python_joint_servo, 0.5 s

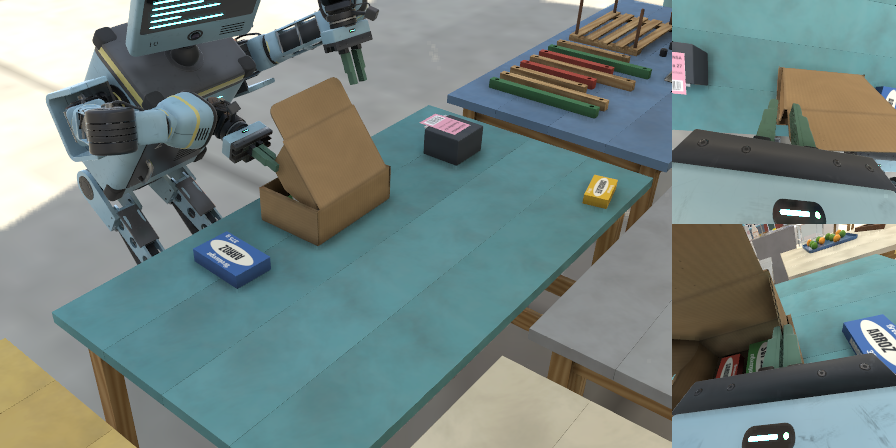R joints 149 27 -106 133 30 -98 112, 552 -88 156, 96 -4 -27, -4 -100 -3, 2. L joints 154 30 -77 83 95 -104 48, 583 160 292, 37 -4 -93, -12 -99 0, 18. Torso joints 249. Base. Camera 1654 -1156 990, -55 63 -54, 76 65 -1
right.servo_j([2.596, 0.468, -1.843, 2.313, 0.529, -1.708, 1.949])
right.gripper.move(0.002)
left.servo_j([2.687, 0.521, -1.343, 1.455, 1.651, -1.817, 0.842])
left.gripper.move(0.018)
torso.move(0.249)
base.move(0.000, 0.000, 0.000)

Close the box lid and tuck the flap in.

right.servo_j([2.596, 0.463, -1.844, 2.306, 0.535, -1.710, 1.944])
right.gripper.move(0.000)
left.servo_j([2.728, 0.194, -1.377, 1.242, 1.660, -1.805, 0.982])
